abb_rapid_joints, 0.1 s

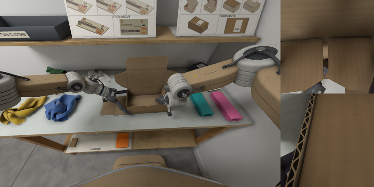R joints 96 16 -117 108 -67 -41 92, 473 -172 811, 59 -5 -80, 3 100 -4, 6, tips 0 -16 131, 0 7 129. L joints 87 28 -113 81 -20 26 -26, 456 50 830, 1 -77 -64, 100 1 0, 126, tips 0 79 143, 0 -83 142. Torso joints 443. Base. Head -3 49. Camera 104 -1 1309, 66 -4 -75, -5 -100 0
T_ROB_R: MoveAbsJ [95.8,15.9,-117.4,107.9,-67.4,-41.1,92.4], vmax, fine, tool0;
T_ROB_R: g_MoveTo 6.4;
T_ROB_R: Set_thumb [0.0,-15.9,131.3];
T_ROB_R: Set_index [0.0,7.1,128.5];
T_ROB_L: MoveAbsJ [87.0,28.4,-113.1,81.3,-20.3,25.8,-25.5], vmax, fine, tool0;
T_ROB_L: g_MoveTo 126.1;
T_ROB_L: Set_thumb [0.0,79.2,143.5];
T_ROB_L: Set_index [0.0,-82.6,141.7];
Set_torso [442.8];
Set_base [0.0,0.0,0.0];
Set_head [-2.9,48.8];

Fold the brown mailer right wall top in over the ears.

T_ROB_R: MoveAbsJ [94.5,17.3,-118.8,109.6,-64.1,-46.0,90.6], vmax, fine, tool0;
T_ROB_R: g_MoveTo 0.0;
T_ROB_R: Set_thumb [0.0,-9.4,128.0];
T_ROB_R: Set_index [0.0,5.3,127.4];
T_ROB_L: MoveAbsJ [87.0,28.0,-113.1,81.0,-20.4,26.2,-25.6], vmax, fine, tool0;
T_ROB_L: Set_thumb [0.0,72.9,147.1];
T_ROB_L: Set_index [0.0,-76.6,145.2];
Set_base [0.0,-0.1,0.0];
